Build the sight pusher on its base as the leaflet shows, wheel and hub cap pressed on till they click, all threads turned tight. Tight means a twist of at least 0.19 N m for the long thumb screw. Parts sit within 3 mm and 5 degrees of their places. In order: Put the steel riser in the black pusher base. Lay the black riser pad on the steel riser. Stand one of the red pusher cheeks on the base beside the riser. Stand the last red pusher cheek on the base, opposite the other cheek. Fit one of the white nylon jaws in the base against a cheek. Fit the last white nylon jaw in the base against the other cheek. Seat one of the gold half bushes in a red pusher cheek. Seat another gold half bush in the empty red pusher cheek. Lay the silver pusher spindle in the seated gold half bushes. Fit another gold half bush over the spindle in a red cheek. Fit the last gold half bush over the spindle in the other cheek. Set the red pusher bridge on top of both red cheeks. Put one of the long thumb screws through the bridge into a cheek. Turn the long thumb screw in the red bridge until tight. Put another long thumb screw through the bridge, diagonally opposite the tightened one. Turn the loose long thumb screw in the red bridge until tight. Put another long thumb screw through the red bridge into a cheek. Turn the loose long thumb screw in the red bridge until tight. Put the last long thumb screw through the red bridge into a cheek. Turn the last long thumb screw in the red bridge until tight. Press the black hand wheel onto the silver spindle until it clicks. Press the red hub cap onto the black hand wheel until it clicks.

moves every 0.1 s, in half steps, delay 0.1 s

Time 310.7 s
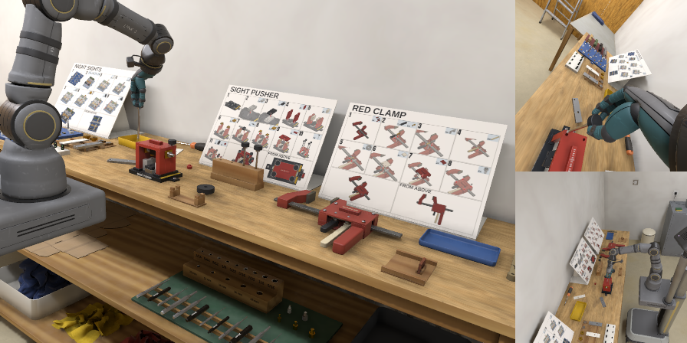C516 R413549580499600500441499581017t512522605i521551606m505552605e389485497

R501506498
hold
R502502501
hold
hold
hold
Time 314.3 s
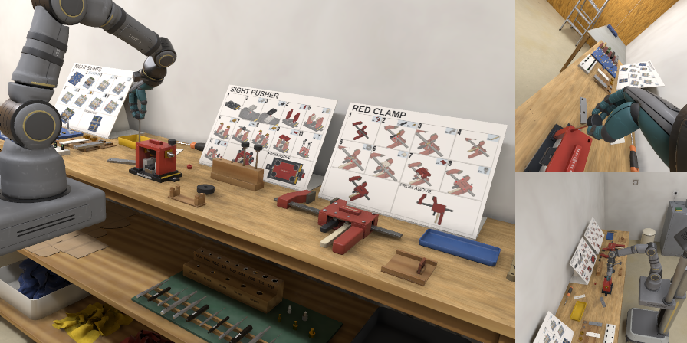C516 R413558579501600503425499567017t512522605i521551606m505552605e394486501

R502520501498456499500
R500518500500456500500
R502518499500454500500
R502516499500456500500
R502516499500456500500
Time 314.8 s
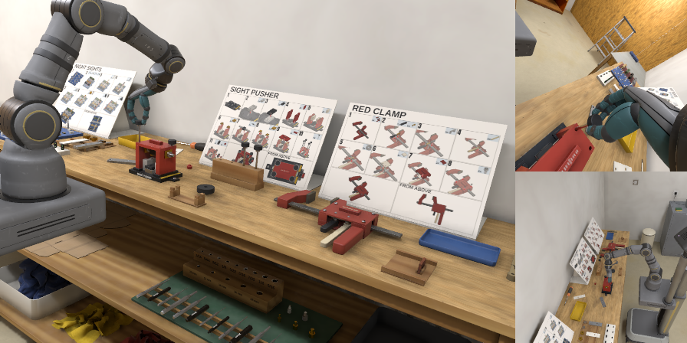C516 R413562579500600502407499537017t512522605i521551606m505552605e400490508

R500516500500456500500
R500516500500454500500
R500516500500454500500
R502516499500456500500
R502514499500456500500
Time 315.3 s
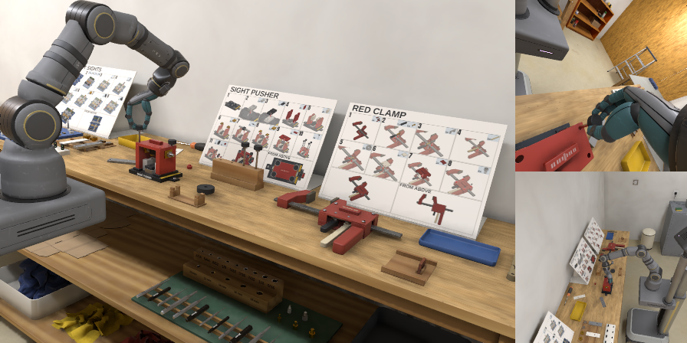C516 R413566579500600502400499503017t512522605i521551606m505552605e405495515

R501514498500456500500
R501514498500454500500
R501514498500456500500
R502510501500456500500
R500508500500456500500
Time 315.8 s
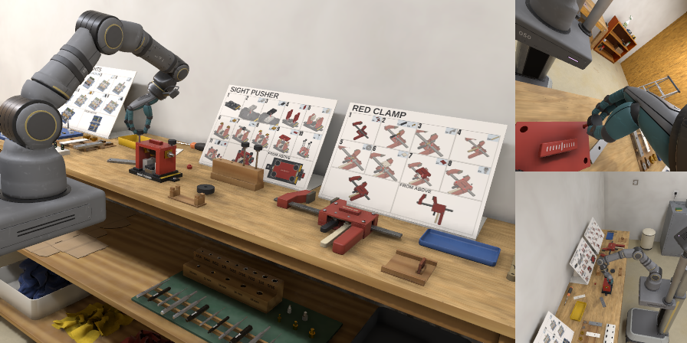C516 R414569579499600502405499468017t512522605i521551606m505552605e407501521

R500504500498454499500
R502504499500454500500
R502504499500456500500
R502504499500456500500
R500504500500456500500
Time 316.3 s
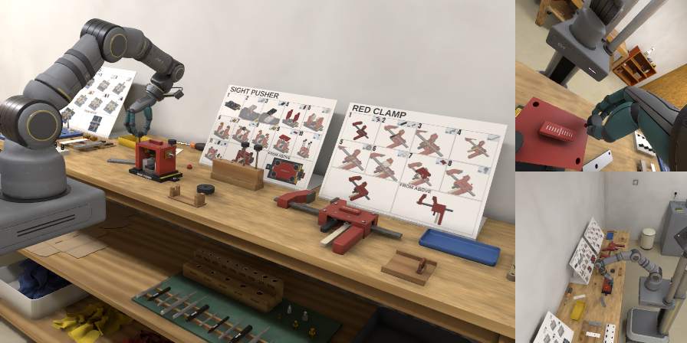C516 R414571579498600501422499438017t512522605i521551606m505552605e407505526

R500504500500456500500
R500506500501460498500
R502506499501464498500
R502510499500476500500
R502512499500488500500
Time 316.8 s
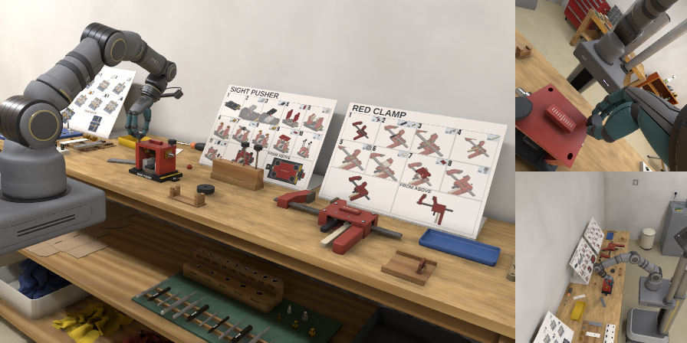C516 R414572579498600501445500416017t512522605i521551606m505552605e406507529

R502512499
R501508498
R501506498
hold
hold
R500502500499512498500t503520493i498491497m500494497
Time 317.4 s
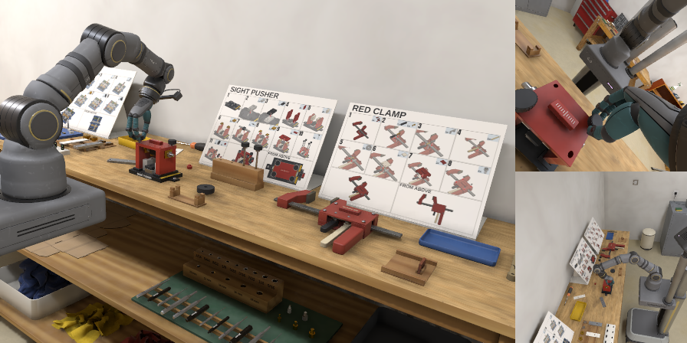C516 R414574579498600501450500413017t512522605i521551606m505552605e406508530

R500500500499528498500t503521493m500493498
R501500498499564498500i498490497
R501500498501596498500m499492497
R501502498500620500500
R502502499500628500500e499452446
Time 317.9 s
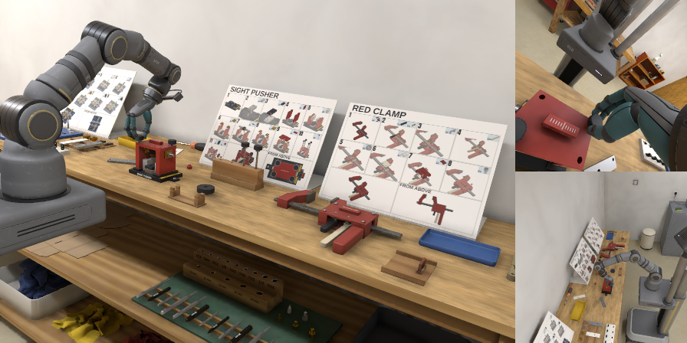C516 R414574579501600501420501440016t512523604i521551606m505552605e407506527

R502500499499630502500
R502500499499630502500
R502500499499630502500
R502500499500630500500
R503500497500630500500
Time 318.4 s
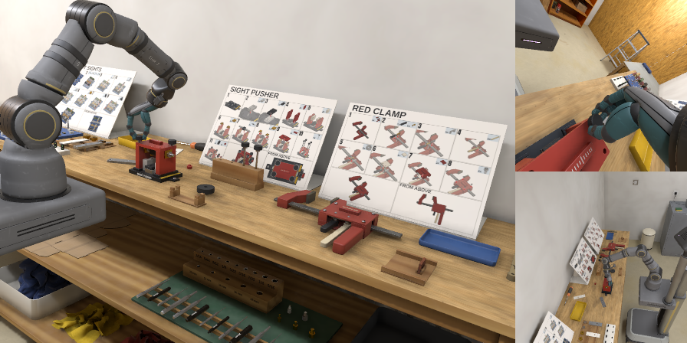C516 R413574579501600500409501542016t511523604i521551606m505553605e402492511

R503500497500630500500
R503500497500630500500
R503500497500628500500
R504500495502610501500
R504500495500592500500
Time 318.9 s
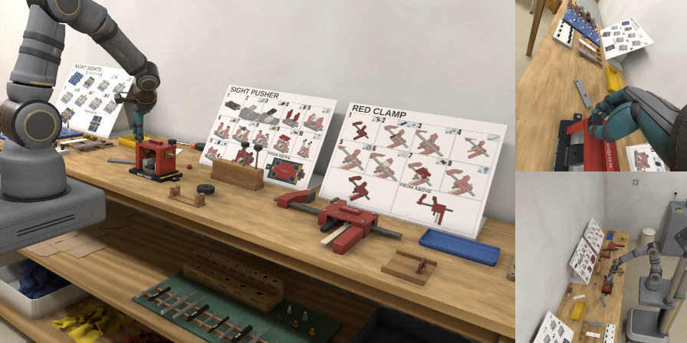C516 R413574579501600499474501597016t511524604i521551606m504553605e391485499

R504502495500578500500
R501502496500570500500t505518494i497487495m500490496
R501500496500562500500
R501500496500554500500
R501500496500550500500
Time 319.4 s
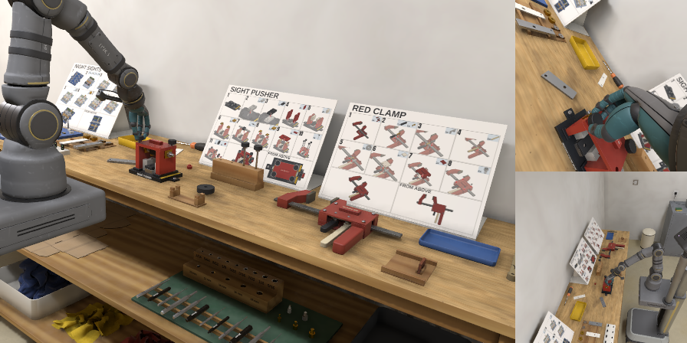C516 R414574579500600499533501594015t512525604i522553606m504554605e383483493

R501500496500550500500
R501502496500554500500
R501502496500568500500
R501500496500584500500
R501500498500602500500
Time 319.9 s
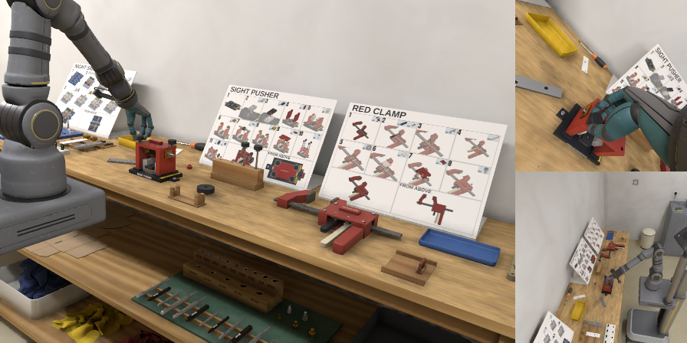C516 R414574579500600499572501570015t513525604i522553606m504553605e383483495

R501500498501614498500i496485495
R501500498501624498500
R501500498501628498500
R502500499500630500500
R503500497500628500500
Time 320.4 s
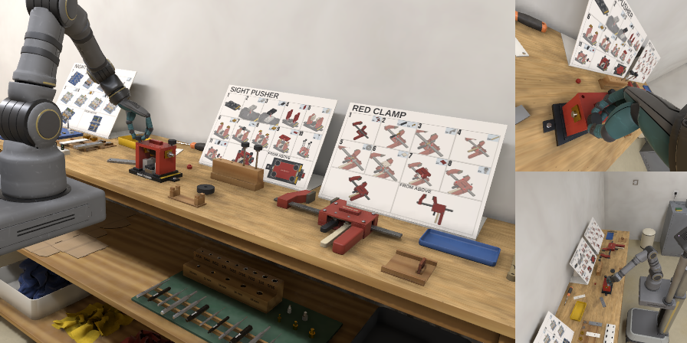C516 R414574579500600500599500484015t514524604i522552606m504552605e387489512

R501500496500628500500
R501500496500626500500
R501500498500626500500
R501500498499626502500
R501500498499604502500t502520493m501493497
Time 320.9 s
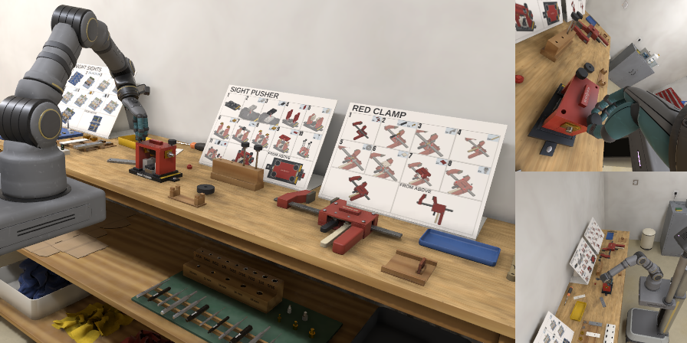C516 R414574579500600500550500414015t514523604i522551606m504552605e390498526

R502500499499562502500
hold
Rt502517495i496489496m500494498
Rt502515496m500495498
Ri496490497
R501496498500498500500t501508498i499495498m500498499
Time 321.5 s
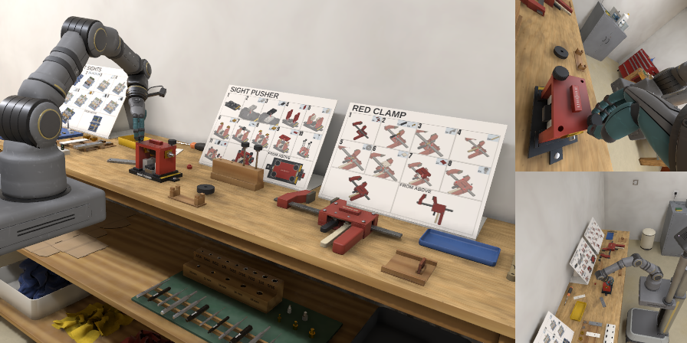C516 R414574579499600500516500401016t512523604i521551606m506552605e393503531

R501492498500496500500t500501500i501500500m500499500
R501490498500472500500t500499500i501501500m500501500
R501492498500432500500t500499500i500501500m500502500
R502494499500396500500t500499500i500502500m500502500e479458456
R501498498500380500500t500498500i500503500m500503500
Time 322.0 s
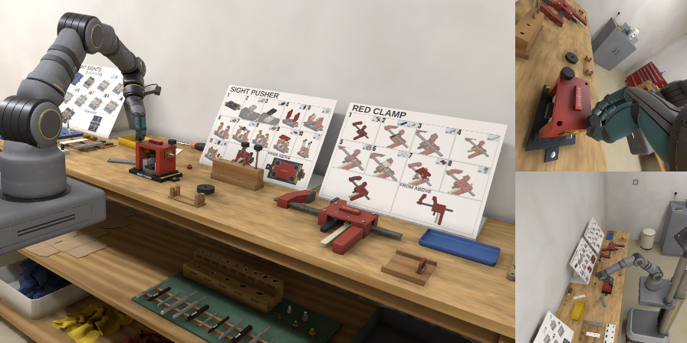C516 R414573579499600500539500408021t512520605i522553606m506554605e392501530

R502498499500374500500t500495499i499509499m500506499
R500498500500374500500i499507499
R500498500500374500500t500499500m500504500
R501498498502376501500t500502500i499500500
R502498499502376501500
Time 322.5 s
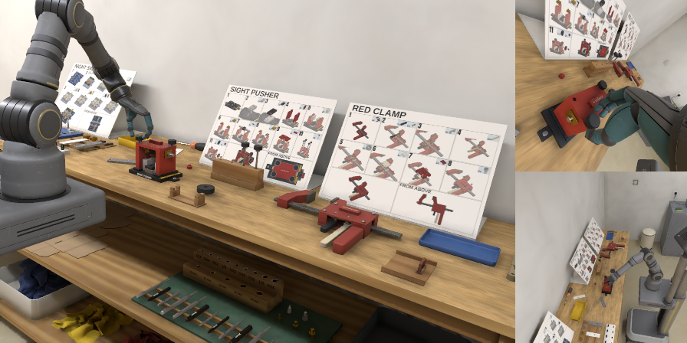C516 R414573579499600499599500489031t512517604i521561605m506560605e386488510

R502498499502376501500
R500500500500380500500
R500500500500390500500
R501500498500400500500
R502498501501418502500
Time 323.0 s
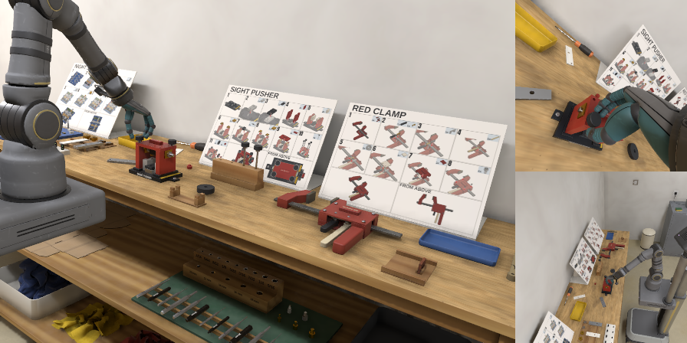C516 R413573579500600498575501566029t512519604i520560605m506561605e383484496

R504498501501434502500
R505498504502444501500
R504500501502448501500
R504500499500448500500
R502500501500442500500
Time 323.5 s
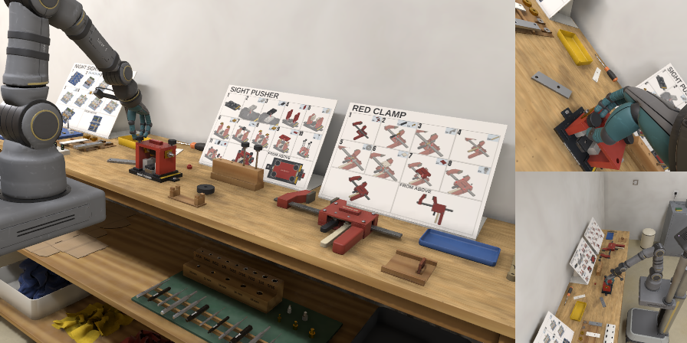C516 R414573579500600499535501594029t512519604i520560605m506561605e383483492

R502498501500436500500
R501498502502432501500
R501498502502424501500
R501498502502406501500
R501500502500388500500
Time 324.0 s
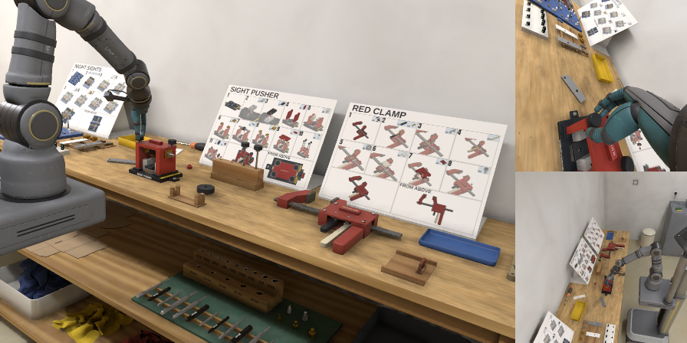C516 R414573579501600500477501597029t512519604i520560605m506561605e388484497

R502500501500376500500
R502500501500374500500
R501500498499374502500
R501500498499374502500
R502502499498374499500
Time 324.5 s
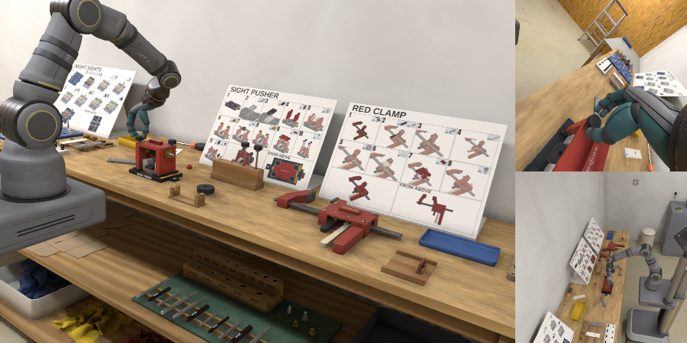C516 R413572579500600501407500537029t512519604i520560605m506561605e401492512

R502500499500374500500
R502500501500374500500
R500500500498374499500
R500500500498376499500
R500502500498386499500
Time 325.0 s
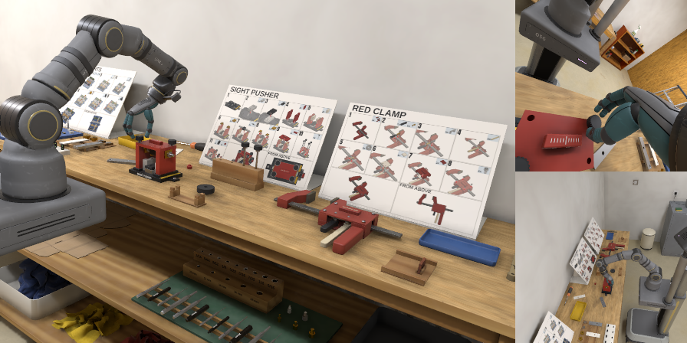C516 R414573579500600501412500452029t512519604i520560605m506561605e406502524

R499504502500410500500
R499506504501440498500
hold
hold
R502500499500498500500
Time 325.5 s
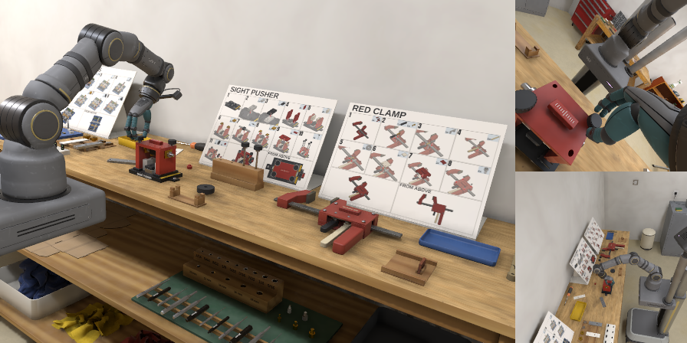C516 R414573579500600501449500414029t512519604i520560605m506561605e404507531

hold
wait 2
R500500500500502500500t500504500i500495500m500495500
hold
Rt500504500i500494500m500495500
R502498499500502500500t500504500i500494500m500495500
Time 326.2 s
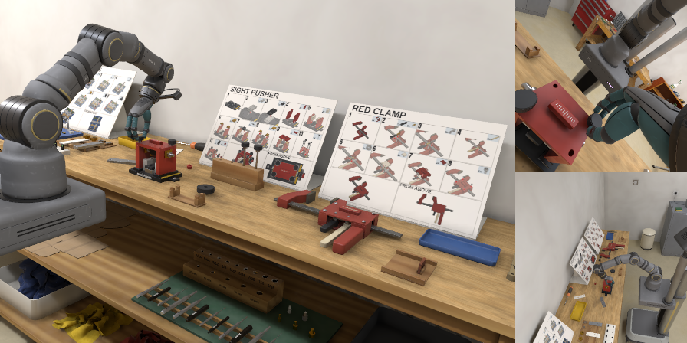C516 R414574579500600500449500414023t513521604i520557605m506557605e404508531

R502498499500504500500t500501500i500494500m500495500
R502498499500514500500i499498500m500499500
R502500499500550500500t501507498i499496498m499497498
R502500501500590500500t502515496i498493497m499494497
R502500501500618500500t503519494i498490496m499491496
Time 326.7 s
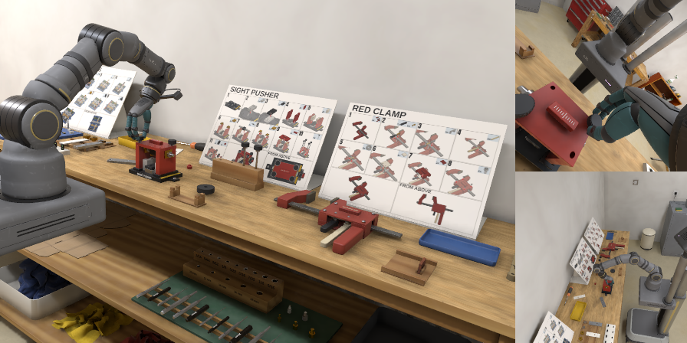C516 R414574579500600500435500424018t512523604i520553606m505554605e405506529

R502498501500628500500
R501498498500630500500i499489497e491446439
R501498498502630501500
R500498500502630501500
R502498499502630501500
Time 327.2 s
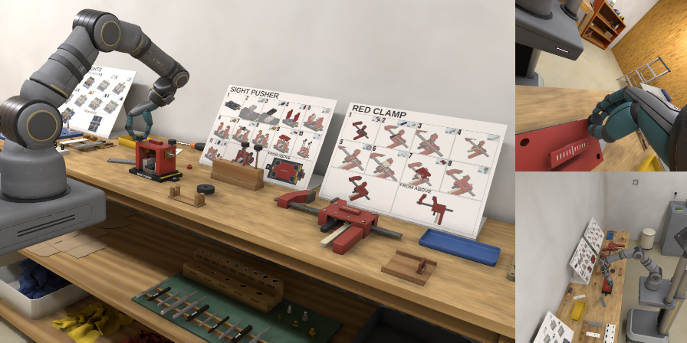C516 R414574579501600500400501501016t512524604i521552605m505553605e405498519

R502498499499630502500
R501498498499630502500
R501498498500630500500
R501498498500626500500
R501498498500610500500
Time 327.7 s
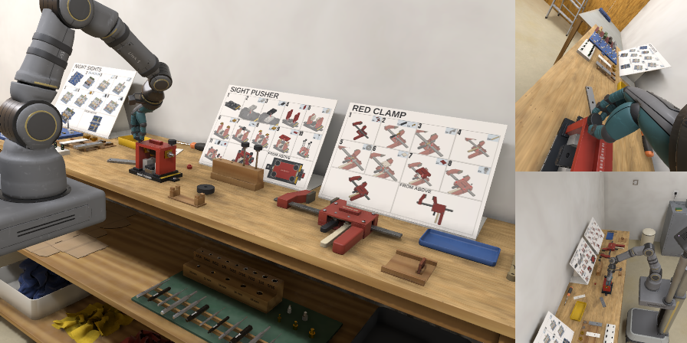C516 R414574580500600499447501585016t512524604i521552606m505553605e394487503

R501498498500592500500
R501498498501578498500
R501498498501570498500
R501498498501560498500
R501498498500552500500
